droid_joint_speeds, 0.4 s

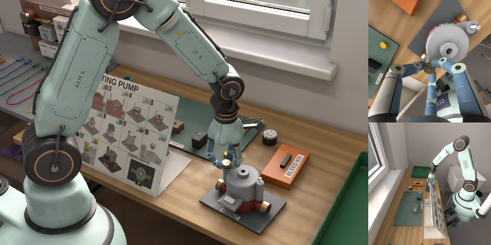R joints 34 20 120 8 34 131, 330 -234 130, 0 0 -100, -99 -14 0, 18, tips 0 -17 145, 16 3 145, -11 14 146. Torso joints 280. Base. Camera -443 -704 936, 63 50 -59, 58 -82 -7

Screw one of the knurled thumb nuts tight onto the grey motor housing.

[0.00, 0.00, 0.00, 0.00, 0.00, 0.04, 0.78, 0.000, 0.002, -0.002, -0.002, 0.005, 0.000, -0.003, -0.003, 0.000, 0.000, 0.000, 0.000, 0.000]
